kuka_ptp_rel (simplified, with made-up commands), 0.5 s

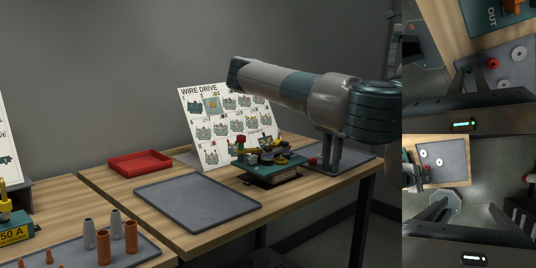R joints 124 63 -88 118 -60 110 -119, 433 -350 321, 0 0 -100, 0 -100 0, 128. L joints 93 6 -101 109 -90 79 16, 461 -77 19, 0 0 -100, 100 5 0, 29. Torso joints 630. Base. Camera -433 881 499, 85 -44 -29, -46 -89 1

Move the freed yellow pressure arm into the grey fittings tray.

L: PTP_REL {A1 2.31, A2 0.91, A3 2.29, A4 0.30, A5 3.25, A6 1.83, A7 -7.64}
